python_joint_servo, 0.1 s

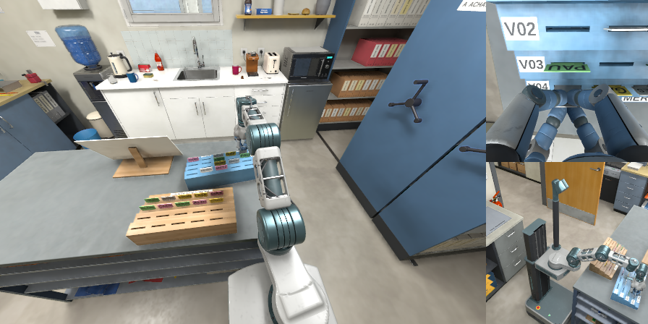R joints -11 5 48 53 1 73 -47, 752 88 109, 10 1 -100, 60 79 6, 3, tips 0 -10 157, 11 0 157, 0 11 157, -11 0 157. Torso joints 588. Base. Camera 21 156 704, 71 -6 -70, -9 -100 0
arm.servo_j([-0.200, 0.093, 0.835, 0.931, 0.012, 1.279, -0.823])
arm.gripper.move(0.003)
arm.move_thumb(0.000, -0.010, 0.157)
arm.move_index(0.011, 0.000, 0.157)
arm.move_middle(0.000, 0.011, 0.157)
arm.move_ring(-0.011, 0.000, 0.157)
torso.move(0.588)
base.move(0.000, 0.000, 0.000)

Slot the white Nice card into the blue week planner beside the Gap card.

arm.servo_j([-0.198, 0.090, 0.867, 0.930, 0.011, 1.247, -0.821])
arm.gripper.move(0.000)
arm.move_thumb(0.000, 0.000, 0.152)
arm.move_index(-0.003, -0.002, 0.149)
arm.move_middle(0.001, -0.003, 0.149)
arm.move_ring(0.004, -0.002, 0.148)
